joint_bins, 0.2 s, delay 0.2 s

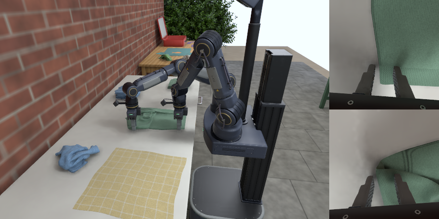R joints -34 78 2 37 -19 78 30, 566 149 822, 0 0 -100, 18 -98 0, 34. L joints -29 24 -6 130 -27 37 46, 314 108 820, 0 0 -100, 0 -100 0, 30. Torso joints 430. Base. Camera 196 1135 1457, 17 -87 -46, -98 -18 -3

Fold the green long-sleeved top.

128 129 128 127 128 128 128 79 128 130 128 128 127 126 128 70 128 128 128 128
